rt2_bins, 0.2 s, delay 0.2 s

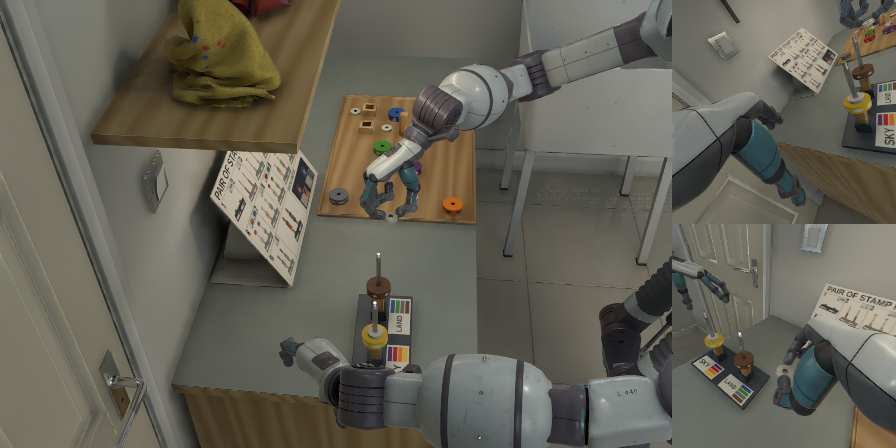R 671 61 180, -6 42 -90, 95 31 8, 11, tips 24 35 133, 26 77 136, 9 56 79. L 766 486 150, 18 -18 -97, -67 70 -25, 119, tips 22 14 152, 30 -130 154, 6 -130 154. Base. Camera 598 1230 1225, 12 -73 -67, -99 -13 -4

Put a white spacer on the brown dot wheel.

0 135 157 137 127 127 139 255 128 128 128 128 128 128 128 128 128 128 128 128 128 128 128 0 128 128 128 128 128 128 128 128 128 128 128 128
